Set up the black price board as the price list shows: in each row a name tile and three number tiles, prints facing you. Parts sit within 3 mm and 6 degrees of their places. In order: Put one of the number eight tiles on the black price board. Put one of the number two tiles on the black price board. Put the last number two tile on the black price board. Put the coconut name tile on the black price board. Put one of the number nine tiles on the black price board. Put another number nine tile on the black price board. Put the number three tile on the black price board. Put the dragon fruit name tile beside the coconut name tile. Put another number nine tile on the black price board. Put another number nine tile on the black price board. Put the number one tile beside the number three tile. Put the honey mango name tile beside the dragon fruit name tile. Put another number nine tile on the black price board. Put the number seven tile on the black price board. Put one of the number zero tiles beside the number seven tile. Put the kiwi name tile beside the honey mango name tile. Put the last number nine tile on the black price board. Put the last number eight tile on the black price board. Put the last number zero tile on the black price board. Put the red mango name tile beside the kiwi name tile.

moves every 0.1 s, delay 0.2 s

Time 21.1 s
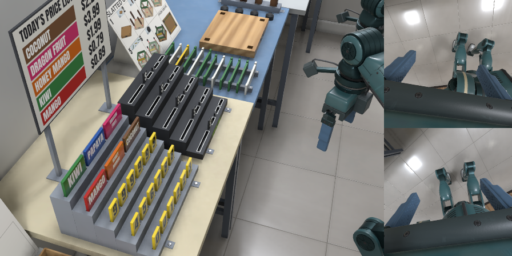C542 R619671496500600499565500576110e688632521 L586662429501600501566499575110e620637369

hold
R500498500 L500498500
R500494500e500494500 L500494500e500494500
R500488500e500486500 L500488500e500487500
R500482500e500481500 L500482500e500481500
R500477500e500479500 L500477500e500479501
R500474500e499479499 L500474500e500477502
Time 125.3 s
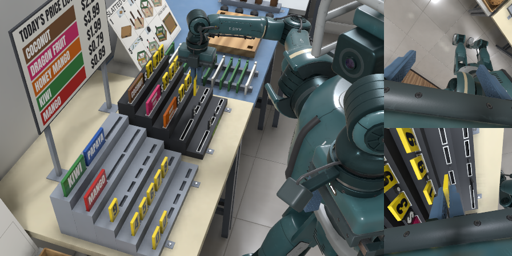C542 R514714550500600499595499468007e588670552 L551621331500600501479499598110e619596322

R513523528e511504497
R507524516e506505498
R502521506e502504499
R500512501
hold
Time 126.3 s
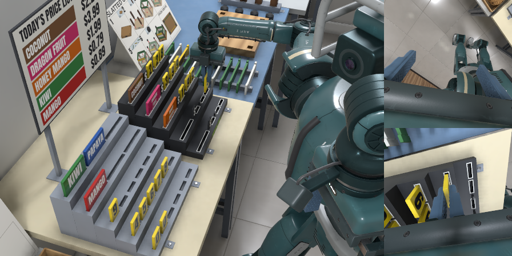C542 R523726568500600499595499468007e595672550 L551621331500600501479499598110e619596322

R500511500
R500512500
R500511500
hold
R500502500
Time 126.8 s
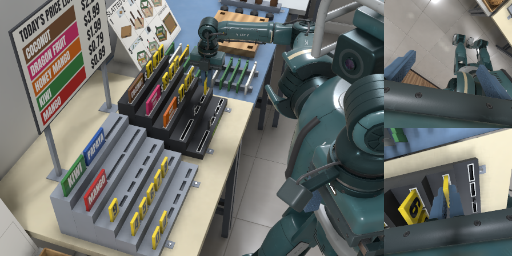C542 R523731568501600499595499468007e595672550 L551621331500600501479499598110e619596322

hold
hold
R500500500500500500521
hold
R500499500
R500496500
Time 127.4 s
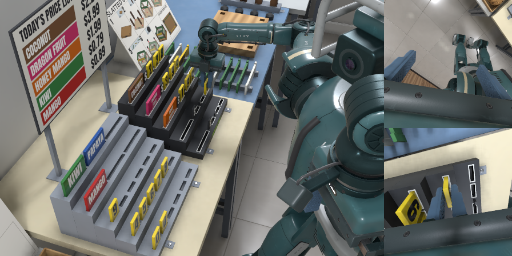C542 R523732568501600499595499468017e595672550 L551621331500600501479499598110e619596322

R500488499
R499480497e499501500
R495475486e499501500
R490474473e496500501
R486481461
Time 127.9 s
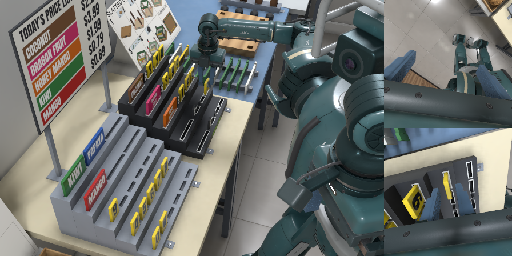C542 R522726567500600499595499468028e595672550 L551621331500600501479499598110e619596322

R484490454
R484497451
R484500450e479497504
R483500450e474497504
R483500450e471493504
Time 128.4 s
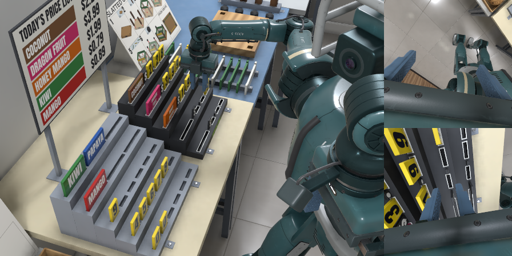C542 R514719544501600500595499468028e589670552 L551621331500600501479499598110e619596322

R484501450e467489503
R483501450
R483500451
R483500451
R484501451
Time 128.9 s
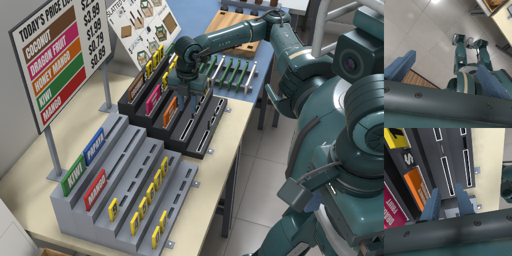C542 R505719516501600500595499468028e572665554 L551621331500600501479499598110e619596322

R484501451
R483500450
R482500450e450481477
R483501450
R483501452
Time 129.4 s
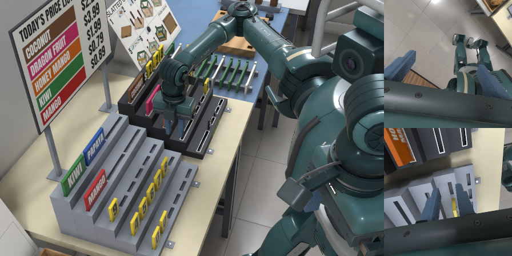C542 R496719489501600501595499468028e545656548 L551621331500600501479499598110e619596322

R484504452
R484508453
R487516463
R492523476e479503476
R496524489
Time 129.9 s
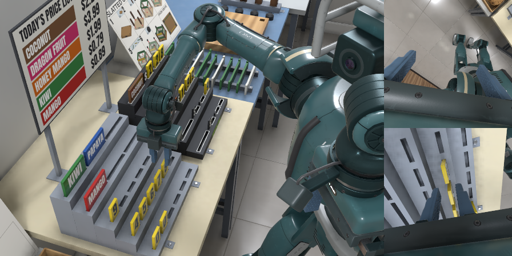C542 R487722463501600501595499468028e521650530 L551621331500600501479499598110e619596322

R498521497
R500513500
hold
hold
hold
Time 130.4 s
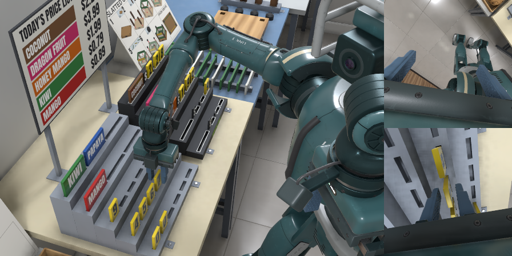C542 R485732459501600500595500468028e514652523 L551621331500600501479499598110e619596322

hold
R500500500500500500472
hold
hold
hold
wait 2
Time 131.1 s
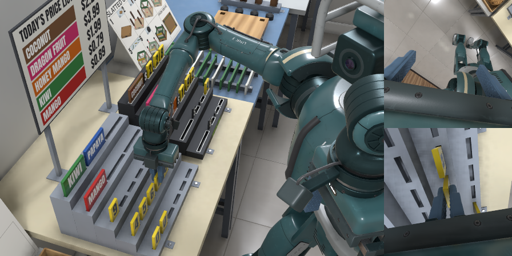C542 R485732459500600500595500468008e514653523 L551621331500600501479499598110e619596322

R500494500
R500483500
R500470501
R500459501
R502456507
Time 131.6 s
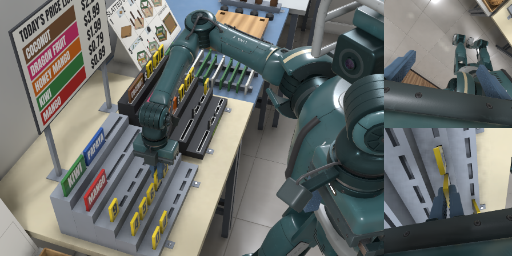C542 R485727459500600500595500468007e515651524 L551621331500600501479499598110e619596322

R506461517
R510475530e525494525
R513489541
R516499547
R517503549
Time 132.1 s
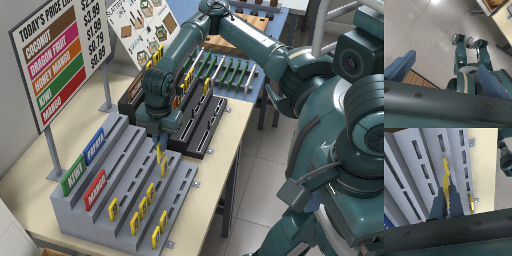C542 R488708469500600500595500468007e523646532 L551621331500600501479499598110e619596322

R517503549
R517503549
R517503550
R516503549
R516502549
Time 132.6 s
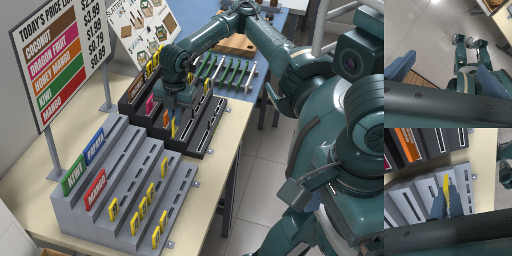C542 R498710496501600500595499468007e547655548 L551621331500600501479499598110e619596322

R516503549e543522506
R516503550e542523503
R516503550
R517503549
R517503549
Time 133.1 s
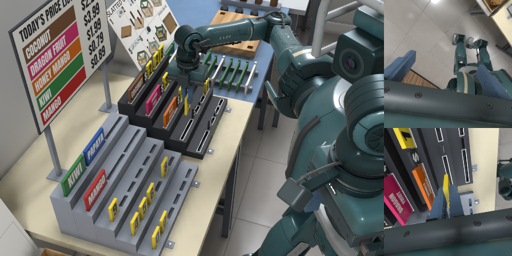C542 R507711522501600499595499468007e572667554 L551621331500600501479499598110e619596322

R516505549
R517509550
R514514543
R511522535
R507525522
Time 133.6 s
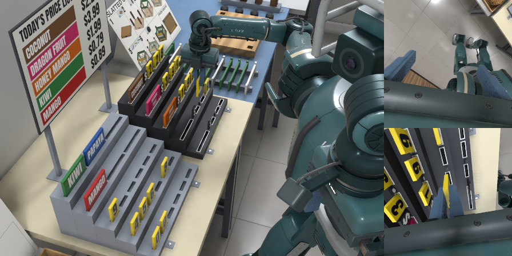C542 R516715549501600499595499468007e589672552 L551621331500600501479499598110e619596322

R504524510
R501517502
R500508500
hold
hold
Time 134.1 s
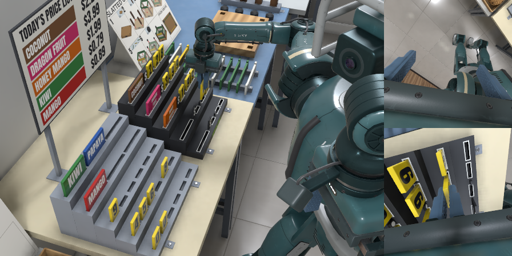C542 R519726557501600499595499468007e593672551 L551621331500600501479499598110e619596322

R500501500
R500504500
R500508500
R499511500
R500512499e501505499
R500511500e501505499
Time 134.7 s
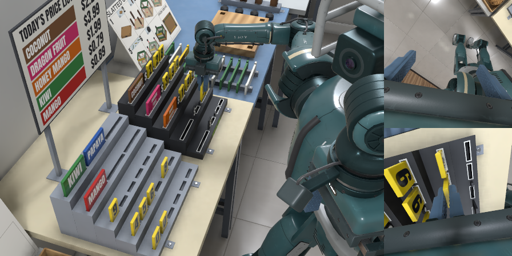C542 R519728557501600500595499468007e593672551 L551621331500600501479499598110e619596322

R500507500e501501500
hold
hold
hold
R500500500500500500521
R500499500
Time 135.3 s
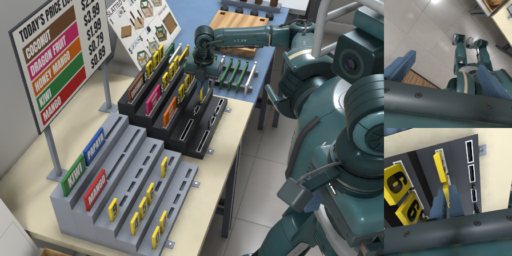C542 R519732557501600500595499468007e593673551 L551621331500600501479499598110e619596322

R500498500
R500496500
R500488499
R499480496
R496475483
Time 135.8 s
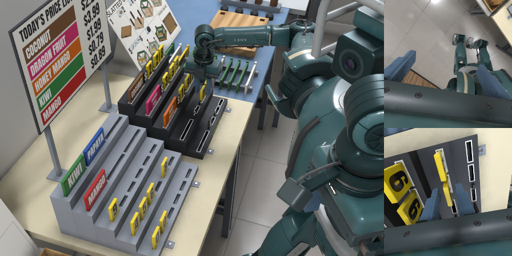C542 R519731557501600500595499468028e593672551 L551621331500600501479499598110e619596322

R493475469e493499502
R490483457500500500500e487501502
R489493450e482499503
R488499448
R489502447
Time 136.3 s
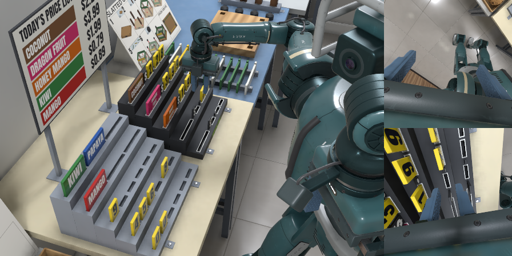C542 R516720542500600500595500468028e590672552 L551620331500600501479499598110e619596322

R488503446
R488503446
R488503446
R489503447
R489503448
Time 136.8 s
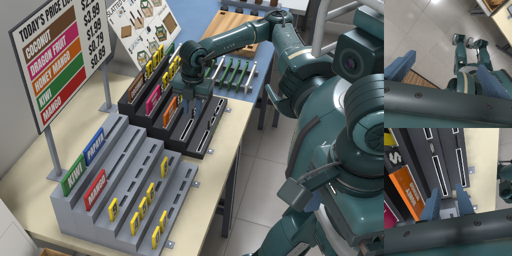C542 R509721513501600501595500468028e574665554 L551621331500600501479499598110e619596322

R488503447
R488502448e446481480
R488502448e445480474
R488502448
R488503446
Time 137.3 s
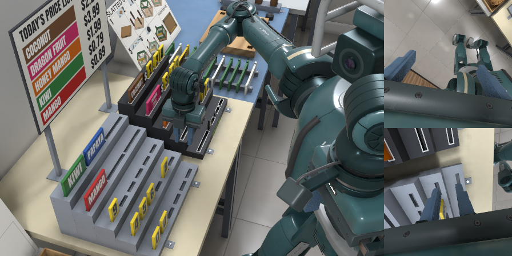C542 R502722484500600501595500468028e545656548 L551621331500600501479499598110e619596322

R487502446
R487502447
R488503447e462493454
R488504448e467495453
R488508448e471500451
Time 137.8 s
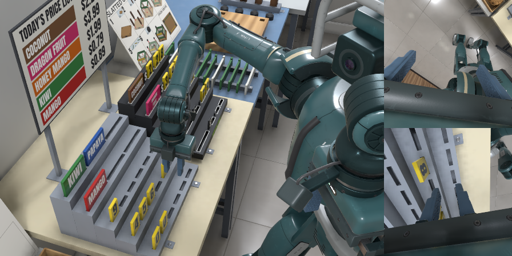C542 R496724455500600501595500468028e518649527 L551621331500600501479499598110e619596322

R489515451
R492524463
R494531477
R497530490
R499524498
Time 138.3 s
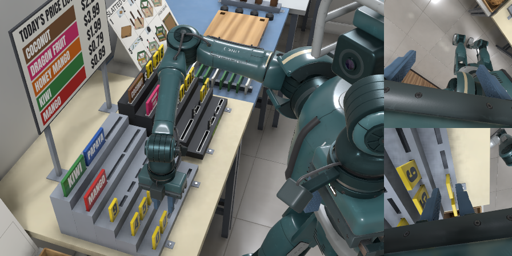C542 R490732431501600501595500468028e503651502 L551621331500600501479499598110e619596322

R500513501
R500504501
hold
hold
R500499500500500500472
hold
